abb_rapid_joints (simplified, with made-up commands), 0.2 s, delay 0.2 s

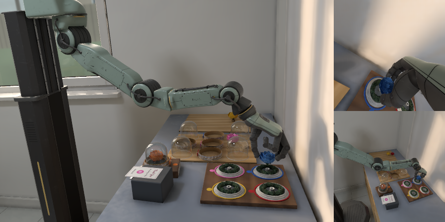R joints 14 51 47 6 -62 -9, 865 -164 90, -1 0 -100, 99 -11 -1, 51, tips 20 19 149, 31 88 150, 8 90 150, -13 50 71. Torso joints 640. Base. Camera 750 -1186 550, -22 94 -27, 97 21 -8
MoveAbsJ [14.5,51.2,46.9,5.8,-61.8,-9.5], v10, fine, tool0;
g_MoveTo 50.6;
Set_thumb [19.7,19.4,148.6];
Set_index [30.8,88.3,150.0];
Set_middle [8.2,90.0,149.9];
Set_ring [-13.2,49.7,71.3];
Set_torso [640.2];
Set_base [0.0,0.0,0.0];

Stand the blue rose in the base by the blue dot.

MoveAbsJ [14.4,51.1,46.5,5.8,-61.2,-9.5], v20, fine, tool0;
g_MoveTo 36.1;
Set_thumb [19.8,25.1,148.0];
Set_index [30.5,86.0,149.3];
Set_middle [8.2,86.9,149.1];
Set_ring [-13.2,49.2,71.9];
Set_base [0.1,0.0,0.0];
